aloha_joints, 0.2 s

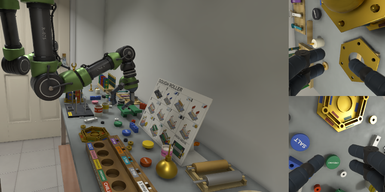R joints 9 -4 121 -16 -104 -135, 403 -268 154, -18 30 -94, -47 81 34, 32, tips 0 -25 145, 12 24 146, -12 24 146. L joints 39 0 112 5 -109 -57, 473 411 154, 67 -24 -71, -66 24 -71, 31, tips 0 25 145, 12 -24 146, -12 -24 146. Torso joints 761. Base. Camera -189 -976 456, 71 66 -26, 70 -71 10
[0.672, 0.000, 1.955, 0.083, -1.908, -0.990, 0.25, 0.000, 0.025, 0.145, 0.012, -0.024, 0.146, -0.012, -0.024, 0.146, 0.162, -0.074, 2.120, -0.278, -1.812, -2.357, 0.25, 0.000, -0.025, 0.145, 0.012, 0.024, 0.146, -0.012, 0.024, 0.146, 0.761, 0.000, 0.000, 0.000]

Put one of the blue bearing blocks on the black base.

[0.676, 0.000, 1.954, 0.084, -1.908, -0.994, 0.25, 0.000, 0.025, 0.146, 0.012, -0.024, 0.146, -0.012, -0.024, 0.146, 0.159, -0.077, 2.125, -0.280, -1.813, -2.355, 0.25, 0.000, -0.025, 0.145, 0.012, 0.024, 0.146, -0.012, 0.024, 0.146, 0.761, 0.020, -0.039, 0.086]
